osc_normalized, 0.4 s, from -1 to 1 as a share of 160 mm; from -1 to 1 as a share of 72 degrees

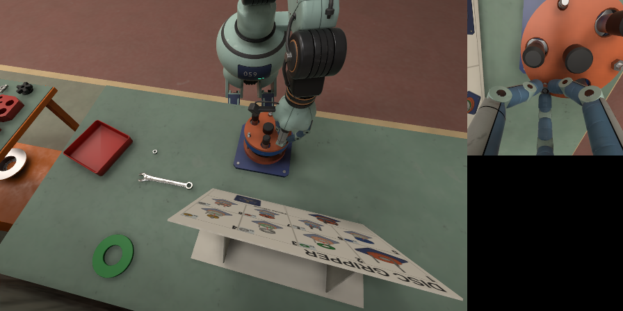R 502 47 125, 0 0 -100, -85 53 0, 9, tips 0 -12 147, 11 6 146, -11 6 146. Base. Camera 817 -82 614, -48 -1 -88, 1 100 -2

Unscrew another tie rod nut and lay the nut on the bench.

[-0.002, -0.001, 0.030, 0.000, 0.001, 0.324, 1.00, 0.000, 0.000, 0.000, 0.000, 0.000, 0.000, 0.000, 0.000, 0.000, 0.000, 0.000, 0.000]
